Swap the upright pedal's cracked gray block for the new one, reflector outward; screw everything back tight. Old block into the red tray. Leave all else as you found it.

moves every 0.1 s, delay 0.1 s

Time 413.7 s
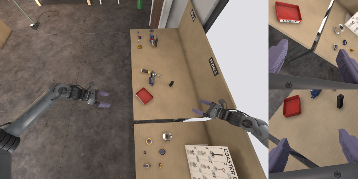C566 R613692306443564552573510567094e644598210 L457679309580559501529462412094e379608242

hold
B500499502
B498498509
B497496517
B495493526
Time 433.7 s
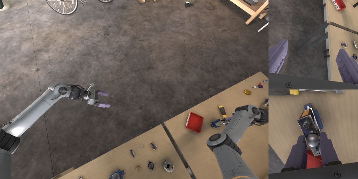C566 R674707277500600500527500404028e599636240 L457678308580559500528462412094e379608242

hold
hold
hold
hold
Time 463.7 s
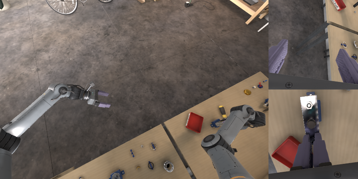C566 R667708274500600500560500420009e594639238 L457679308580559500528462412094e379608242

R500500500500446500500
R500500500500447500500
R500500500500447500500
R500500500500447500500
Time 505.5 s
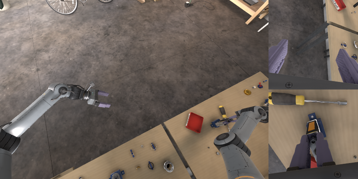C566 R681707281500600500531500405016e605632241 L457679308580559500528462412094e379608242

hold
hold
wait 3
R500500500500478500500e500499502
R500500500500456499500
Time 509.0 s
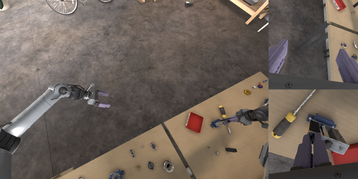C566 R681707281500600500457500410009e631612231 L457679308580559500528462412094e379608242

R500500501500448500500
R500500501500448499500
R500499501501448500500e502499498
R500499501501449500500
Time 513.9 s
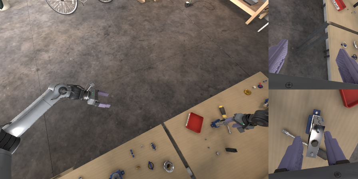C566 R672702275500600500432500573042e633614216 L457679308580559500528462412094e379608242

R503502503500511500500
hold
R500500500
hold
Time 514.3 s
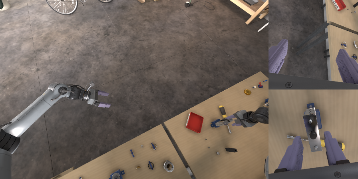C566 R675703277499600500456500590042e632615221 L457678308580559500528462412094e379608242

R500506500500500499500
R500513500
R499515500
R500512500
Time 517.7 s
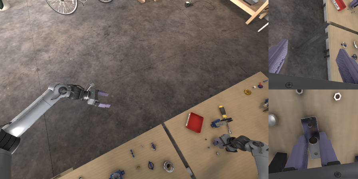C566 R665740242500600500456500590025e623626197 L457678308580559500528462412094e379608242

R500503500500500500500
hold
hold
R500500500
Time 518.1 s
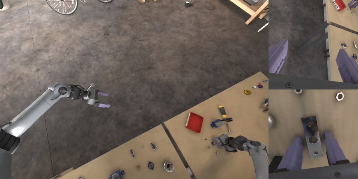C566 R665741242500600500456500590042e622627200 L457679308580559500528462412094e379608242

hold
hold
R501483501502500497504
R502464503504500493500
R502453505505500489500
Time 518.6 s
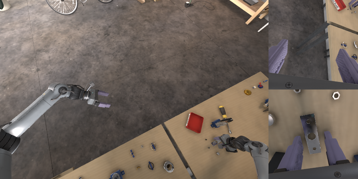C566 R665736243504600502456500590042e623626196 L457678308580559500528462412094e379608241

R499449513506500487500
R496449523507500486500
R495452531507500486500
R493462538507501486500
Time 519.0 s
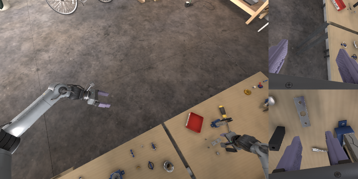C566 R665714250523597511455500589046e622619177 L457679308580559500528462412094e379608242

R493473543507501485500
R494485540507500485500e505498506
R497495533507500486500e510493509
R504506522506500489500
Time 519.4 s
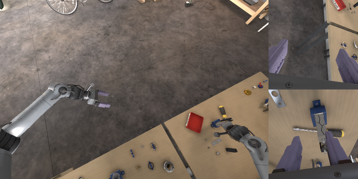C566 R662704267544587521456501590046e623619176 L457678308580559500528462412094e379608242

R509515513504499493500
R513519508
R513519506501500499460
R508512504501500499460
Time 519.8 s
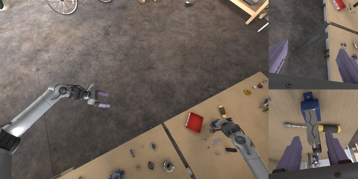C566 R666711273551582525456500590046e626619182 L457679308580559500528462412094e379608242

R503504501500500500460
hold
R500500500
hold
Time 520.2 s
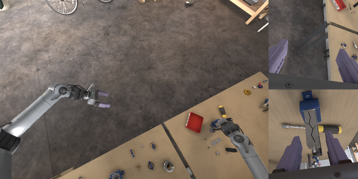C566 R668713274551582525456500590043e625620185 L457679308580559500528462412094e379608242

R499500500500500500465
R500500500
hold
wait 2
Re490510496
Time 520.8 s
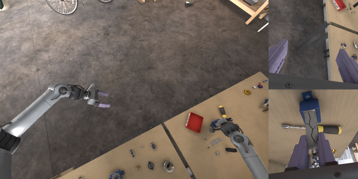C566 R667713274551582525456500590020e625620185 L457679308580559500528462412094e379608242

Re476522492
Re469527492
Re466526496
Re465526499
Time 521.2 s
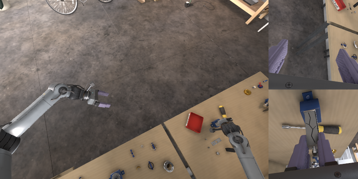C566 R667713274551582525456500590020e617628182 L457679308580559500528462412094e379608242

Re465524503
Re465523506
Re465521509
Re465519512
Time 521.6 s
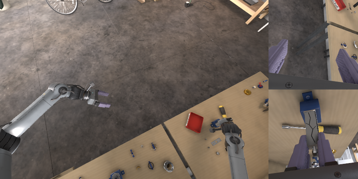C566 R667713274551582525456500590020e601638183 L457679308580559500528462412094e379608242

Re465517516
R500500500e466515519
Re467513521
Re468511524
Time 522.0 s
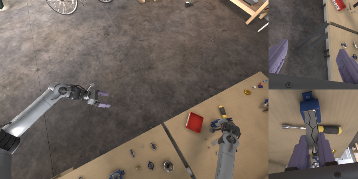C566 R667713274551582525456500590020e586646190 L457679308580559500528462412094e379608242

Re470509527
Re471507529
Re473505531
Re475502533
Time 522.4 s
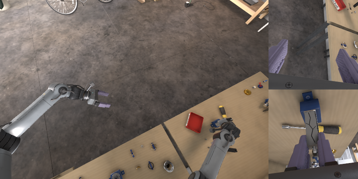C566 R667713274551582525456500590020e569651205 L457679308580559500528462412094e379608242

Re477499534
Re479497536
Re482495537
Re484493537
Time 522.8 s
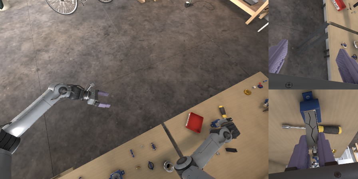C566 R667713274551582526456500590020e561650217 L457679308580559500528462412094e379608242

Re487491538
R500494500e489491532
R500477500e491494516
R500461499e494498504
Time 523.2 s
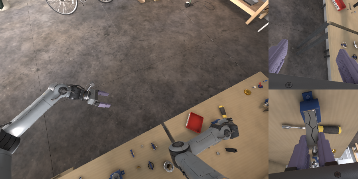C566 R667712274551582526456500590020e555647232 L457679308580559500528462412094e379608242

R500454499e497500498
R500456500500501500500e500501497
R499465500502503500500
R496477501507510503500
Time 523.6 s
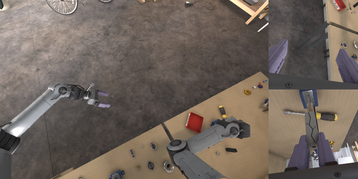C566 R667693274551582525456500590021e554646233 L457679308580559500528462412094e379608242

R490491502517524510500
R483501502525534514500e478478543
R476508502525536515500e472469550
R472513502524535515500e474461553
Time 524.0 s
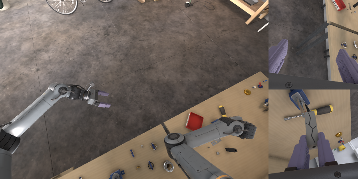C566 R663687274549582529489473596020e548641243 L457679308580559500528462412094e379608242

R470517502523535515500e480455553
R468520503522535516500e485458542
R468524502523536517500e490465530
R468527501524539518500e497469526
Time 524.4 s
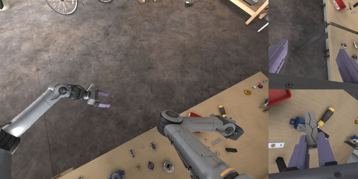C566 R650694275546582533546446570020e539623265 L457678308580559500528462412094e379608242

R469530502525540520500e506471525
R471532503525540521500e516475523
R474532502524540521500e521483518
R478532501524540522500e527489514
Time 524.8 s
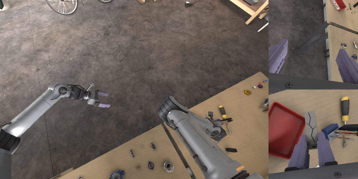C566 R636708276542582537587452507020e541610276 L457679308580559500528462412094e379608242

R483528501524540522500e524498507
R488523501523539522500e511508497
R492516500516527517500e502510494
R497506499506511507500
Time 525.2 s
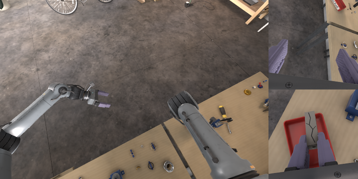C566 R628720277539582542581491442020e550609279 L457678308580559500528462412094e379608242

hold
hold
R501512500500500500508e496513491
R502524500e493525481
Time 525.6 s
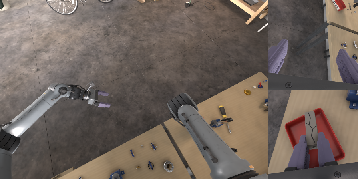C566 R627722277538582543575500434020e550610278 L457679308580559500528462412094e379608242

R500526499e495525480
R499522500e500518486
R499517499e501513490
R498512496e499510491
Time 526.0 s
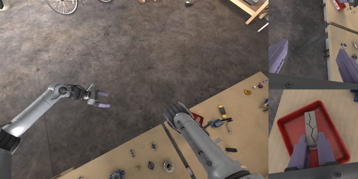C566 R628732277538582543575500434021e549620271 L457679308580559500528462412094e379608242

R496511496499500500508e497509491
R497511496499501501513e497508491
R498507498
R500502500500500500500
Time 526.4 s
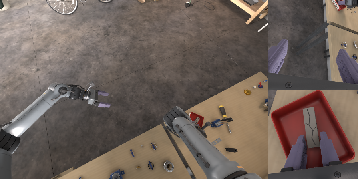C566 R627737276538582543575500434035e548624267 L457679308580559500528462412094e379608242

hold
hold
hold
R500483500
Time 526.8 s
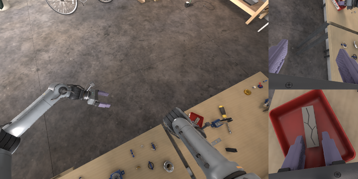C566 R627738276538582543575500434035e548625266 L457679308580559500528462412094e379608242

R500468499498497499511
R504467496490484496500
R510471489481470492500
R522473479477463491500e487520475
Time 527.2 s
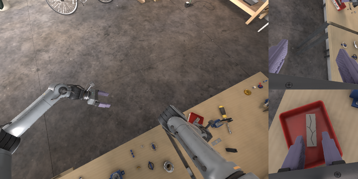C566 R628726274535585540585490448035e542621268 L457679308580559500528462412094e379608242

R533477472478461491500e507529471
R542482467479459492500e523540459
R545488463480457494500e534547443
R546492461481457496500
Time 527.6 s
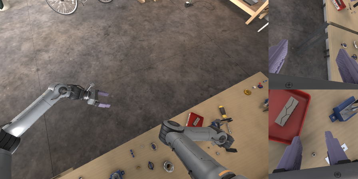C566 R643716261525592529595470513046e543634254 L457679308580559500528462412094e379608242

R546495462482456497500
R546497463484455498500
R546499462485456500500
R545500463487456501500
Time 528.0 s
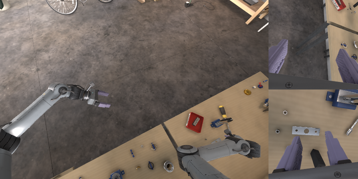C566 R664715244514598516561479576046e565648228 L457679308580559500528462412094e379608242

R541501465488455502500
R534502471489454504500
R525503477491458505500
R513501488495475503500
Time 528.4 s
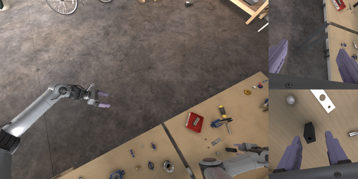C566 R681715230502600502498498600046e589647215 L457679308580559500528462412094e379608242

R503500497499492501500
hold
hold
R500512501500503500500
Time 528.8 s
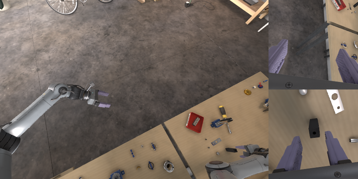C566 R683716228500600500483500598046e595645212 L457679308580559500528462412094e379608242

R499524502500505500500
R498525502
R500519501500502499500
R500510500
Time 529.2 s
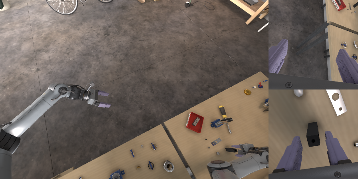C566 R682725229500600500487500599046e596644213 L457679308580559500528462412094e379608242

hold
R500500500
R500500500500500500460
R500500500500500500460
R500500500500500500460
hold
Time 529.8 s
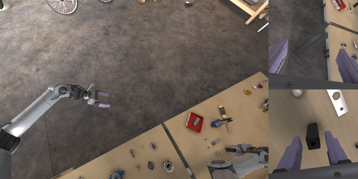C566 R682726229501600500488500599046e597644213 L457679308580559500528462412094e379608242

R500500500500500500467
hold
hold
hold
R500481500500505500500
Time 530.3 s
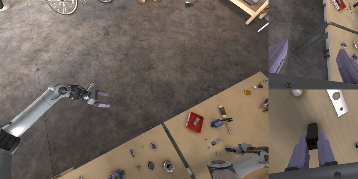C566 R682726229501600500488500599021e597644213 L457679308580559500528462412094e379608242

R500462501500512500500
R499453506500529500500
R497451511500546501500
R494453520500553501500
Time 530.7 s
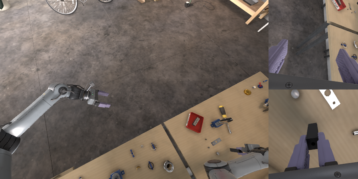C566 R682713230501600500511500599021e593645213 L457679308580559500528462412094e379608242

R492458528500554500500
R489465535500555500500
R487471540501555501500
R486478544501554501500
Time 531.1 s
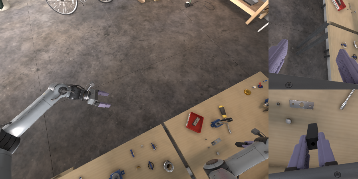C566 R678694241501600500581500559021e594645213 L457679308580559500528462412094e379608242

R486483546500554500500
R485489545500554500500
R486493542501554500500
R489497535501554500500
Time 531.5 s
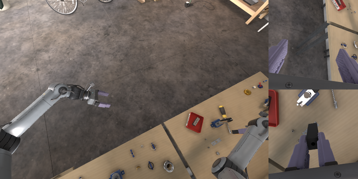C566 R672686261501600500598499480021e602641216 L457679308580559500528462412094e379608242

R492501527500552500500e506494517
R495507517500543501500e496499516
R497512509500531500500e492502513
R498508503500517500500
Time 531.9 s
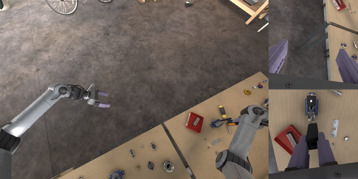C566 R668687273500600500557500418021e604639223 L457679308580559500528462412094e379608242

hold
R501500499
hold
hold
